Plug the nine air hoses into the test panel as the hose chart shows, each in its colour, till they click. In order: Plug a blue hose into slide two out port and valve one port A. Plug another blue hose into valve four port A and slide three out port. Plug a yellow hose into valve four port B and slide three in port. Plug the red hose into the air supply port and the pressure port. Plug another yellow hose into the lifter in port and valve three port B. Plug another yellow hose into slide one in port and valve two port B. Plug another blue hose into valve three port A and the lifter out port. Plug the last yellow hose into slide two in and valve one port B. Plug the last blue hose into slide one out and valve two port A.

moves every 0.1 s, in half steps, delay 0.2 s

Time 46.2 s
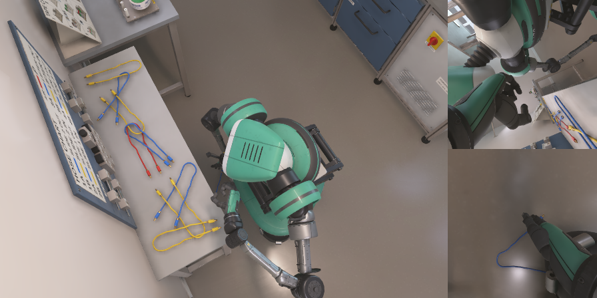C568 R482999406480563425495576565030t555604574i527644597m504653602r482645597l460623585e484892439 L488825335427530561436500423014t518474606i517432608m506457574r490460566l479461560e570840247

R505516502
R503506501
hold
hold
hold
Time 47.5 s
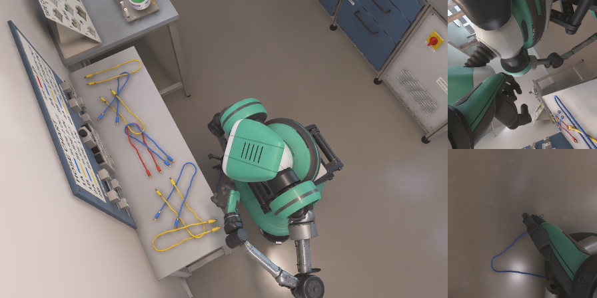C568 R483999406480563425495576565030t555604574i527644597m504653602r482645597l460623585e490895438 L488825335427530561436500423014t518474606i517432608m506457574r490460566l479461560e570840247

Re525502520
Re527502517
Re528502515
Re529502512
Re528502510
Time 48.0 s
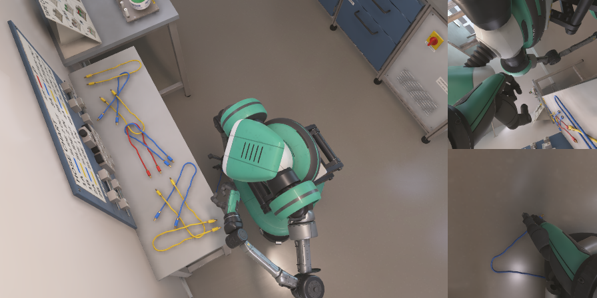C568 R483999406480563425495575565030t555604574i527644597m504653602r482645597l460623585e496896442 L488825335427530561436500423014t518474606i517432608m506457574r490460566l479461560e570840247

R501500502e527502508
R498502505e523504503
R497504508e517504499
R497506508e514504497
R500506511e513504495
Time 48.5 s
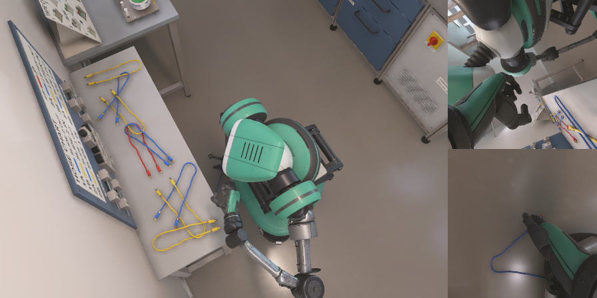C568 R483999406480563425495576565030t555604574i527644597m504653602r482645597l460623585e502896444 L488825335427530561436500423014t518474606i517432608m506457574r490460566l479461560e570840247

R499508509e515506489
R498508505e517508484
R499510498e521510478
R499512498e528512473
R499512498e534514467
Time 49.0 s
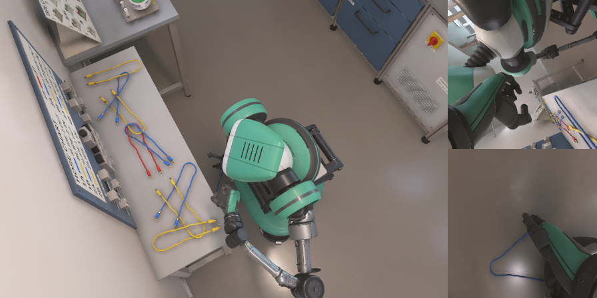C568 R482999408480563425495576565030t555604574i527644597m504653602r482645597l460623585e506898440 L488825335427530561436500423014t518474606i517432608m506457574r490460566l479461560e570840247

R497512499e538514461
R504510505e534512458
R508510508502502499500e521508461
R505508507e506506467
R500506500e496504474
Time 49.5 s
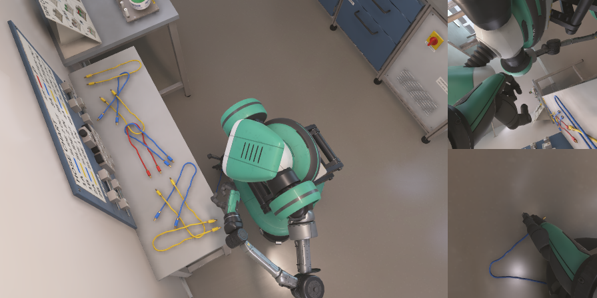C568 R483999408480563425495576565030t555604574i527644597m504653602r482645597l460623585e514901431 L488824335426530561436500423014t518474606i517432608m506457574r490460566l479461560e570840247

R501506497
R500504500
R500504500
R500500500
hold
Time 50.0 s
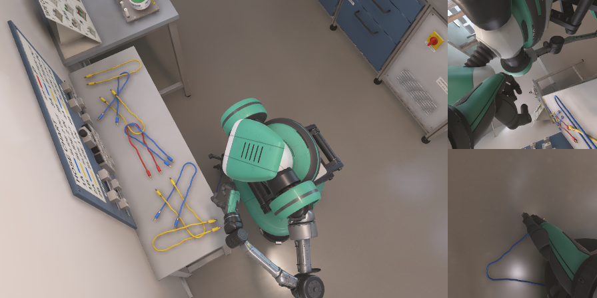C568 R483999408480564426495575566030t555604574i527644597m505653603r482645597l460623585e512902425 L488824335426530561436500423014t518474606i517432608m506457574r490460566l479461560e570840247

hold
R500502500497500499500
R500498496m499507493r501500500
Rm499511490
R503502501499500498500m501517484
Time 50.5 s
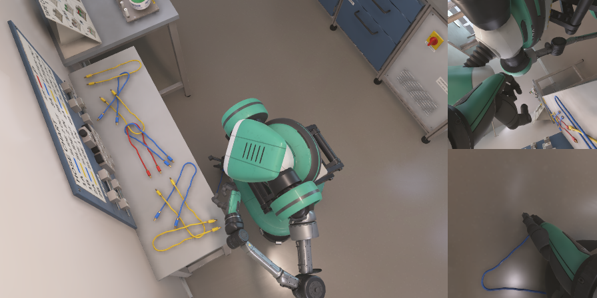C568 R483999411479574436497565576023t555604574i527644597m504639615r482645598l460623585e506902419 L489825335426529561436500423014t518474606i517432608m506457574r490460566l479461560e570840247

Rm507510490
Rm507504495
R506496510m503499501
Rm502497503
hold
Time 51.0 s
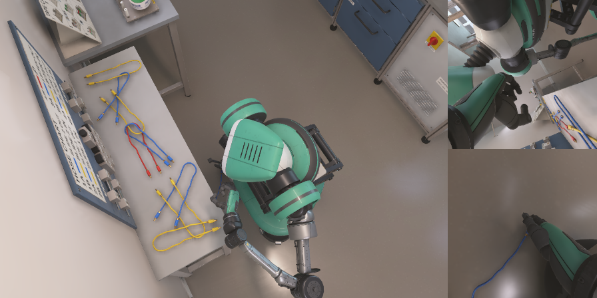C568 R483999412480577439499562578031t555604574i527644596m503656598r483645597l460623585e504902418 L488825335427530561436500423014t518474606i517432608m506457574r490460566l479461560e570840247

hold
R491486495497500503500m500499502e505490507 L503490501e499498503
R478464488496500506500e504470505 L505472502499500503500e499488507
R459436480495500509500e502448506 L505454502e501474513
R453420476496500510500e499434503 L503450503e502464516
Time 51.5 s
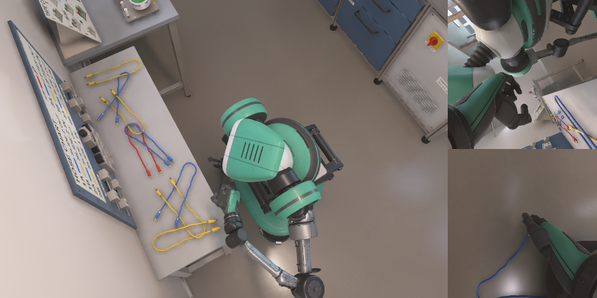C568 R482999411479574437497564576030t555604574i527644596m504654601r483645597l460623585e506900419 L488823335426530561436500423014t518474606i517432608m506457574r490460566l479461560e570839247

R459424478495500509500e496436500 L498460501e504466516
R473450483e497456497 L495482498501500497500e503482512
Re497484499 L494500496e499500507
L497506497501500497500e496508502
hold
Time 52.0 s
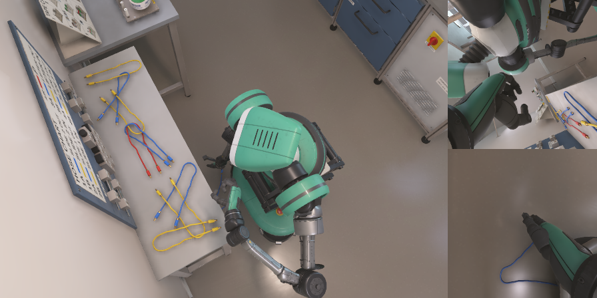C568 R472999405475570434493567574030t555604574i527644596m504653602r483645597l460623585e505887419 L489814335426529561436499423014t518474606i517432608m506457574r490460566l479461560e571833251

hold
hold
R500498500501500502500
R497498499
R491496495499500503500
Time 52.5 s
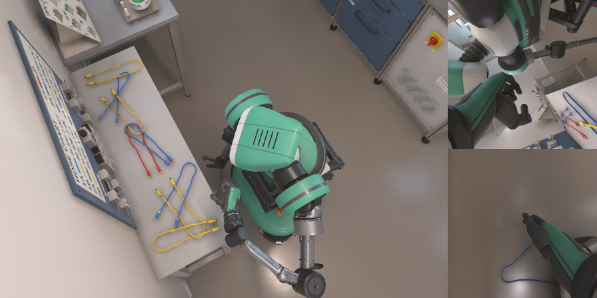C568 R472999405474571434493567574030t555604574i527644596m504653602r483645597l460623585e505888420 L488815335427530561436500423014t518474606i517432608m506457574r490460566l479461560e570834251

R479492487497500503500
R470490480496500506500
R460486471494502507500
R456482462492502508500e488498507
R455478454489502509500e485496511
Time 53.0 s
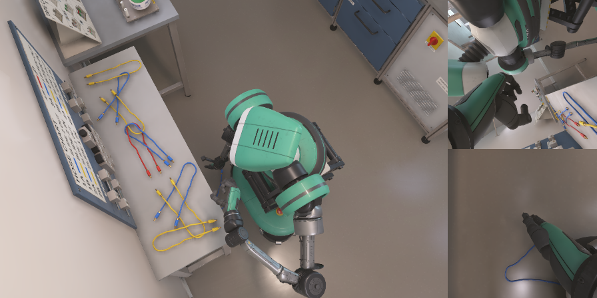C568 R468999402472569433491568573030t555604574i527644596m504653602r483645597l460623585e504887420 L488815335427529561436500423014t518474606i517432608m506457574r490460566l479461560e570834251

R462478451488502507500e485496511
R469478446487504505500e484496509
R476478443486502503500e482496509
R490478444488498503500e480494510
R499480444489494500500e478494509
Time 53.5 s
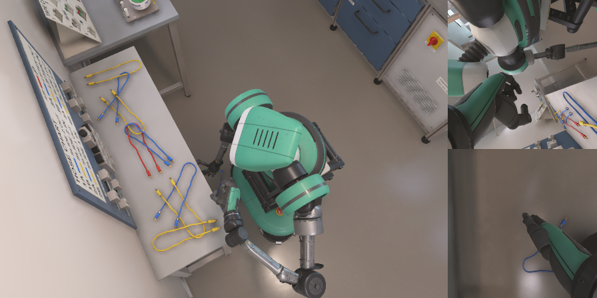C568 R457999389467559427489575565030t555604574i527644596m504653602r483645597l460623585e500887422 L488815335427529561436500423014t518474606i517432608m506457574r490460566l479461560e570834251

R511484454491494499500e476492510
R522490465492492497500e476494510
R531494481496494495500e475492513
R539498495497494493500e475490513
R542502513499496492500e477490512
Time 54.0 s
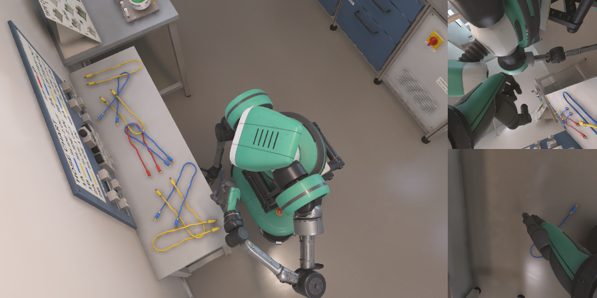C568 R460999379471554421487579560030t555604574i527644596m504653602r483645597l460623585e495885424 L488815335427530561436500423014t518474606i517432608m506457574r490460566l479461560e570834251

R546506527502496490500e479490513
R544508538505496491500e479490513
R540508544507498491500e479490513
R533506549508500492500e480490510
R529504549508500492500e484492509
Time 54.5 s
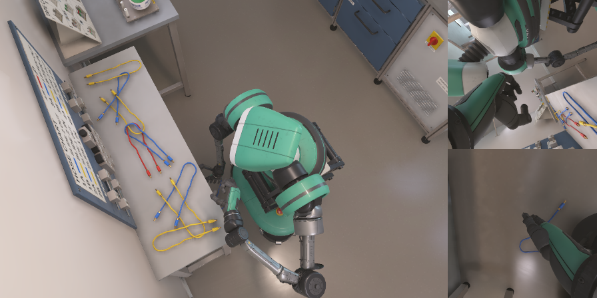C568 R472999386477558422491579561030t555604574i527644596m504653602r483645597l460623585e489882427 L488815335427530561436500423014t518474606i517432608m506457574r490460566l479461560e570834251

R523504545507500495500e488492507
R517504536505500496500e492496506
R512502523503500497500e494498502
R505500511
R502500504
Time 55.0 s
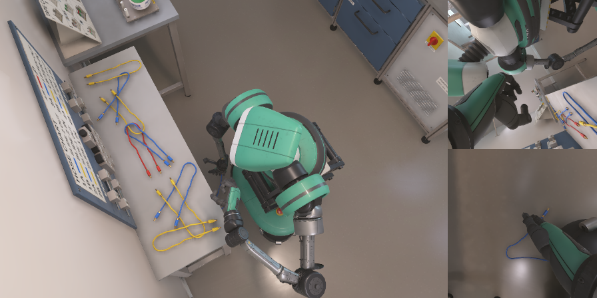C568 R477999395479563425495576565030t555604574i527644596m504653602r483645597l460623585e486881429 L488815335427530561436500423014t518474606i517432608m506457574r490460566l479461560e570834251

hold
hold
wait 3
R502498499
hold
hold
